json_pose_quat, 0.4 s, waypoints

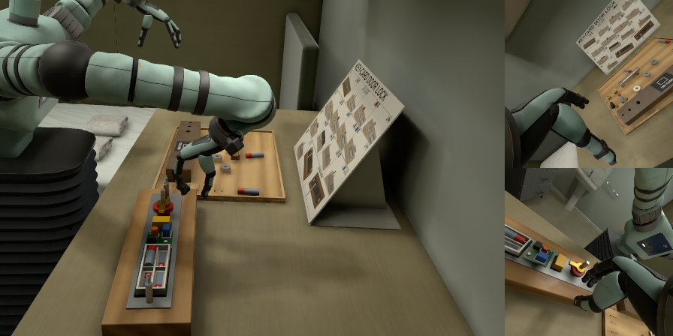R 479 -436 924, 0 -1 -100, -91 42 0, 25, tips 13 20 105, 20 58 106, 6 58 106. L 384 131 1084, 0 0 -100, -100 0 0, 81, tips 13 10 103, 18 -89 104, 3 -90 105. Base. Camera 474 -1218 1327, 13 90 -41, 99 -12 5
{"right": {"position": [0.479, -0.436, 0.924], "rotation": [0.002, 0.539, -0.842, 0.004], "gripper": 0.025, "thumb": [0.013, 0.020, 0.105], "index": [0.020, 0.058, 0.106], "middle": [0.006, 0.058, 0.106]}, "left": {"position": [0.384, 0.131, 1.084], "rotation": [0.002, -0.707, 0.707, 0.000], "gripper": 0.081, "thumb": [0.013, 0.010, 0.103], "index": [0.018, -0.089, 0.104], "middle": [0.003, -0.090, 0.105]}, "base": [0.000, 0.000, 0.000]}

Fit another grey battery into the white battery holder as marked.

{"right": {"position": [0.534, -0.301, 0.909], "rotation": [0.003, 0.387, -0.922, 0.000], "middle": [0.006, 0.058, 0.105]}}
